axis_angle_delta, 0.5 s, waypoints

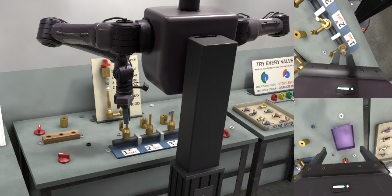R 395 -386 174, 0 0 -100, -10 -100 0, 110. L 262 115 136, -8 -9 -99, -80 59 1, 19. Base. Camera -1121 741 896, 82 -42 -40, -43 -90 6

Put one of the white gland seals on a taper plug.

right position: 0.0 0.0 0.0
left position: 0.3 0.1 -3.0; rotation: -0.45 -0.89 -0.14 0.1; gripper: 3.3
base: -0.1 -0.1 0.0
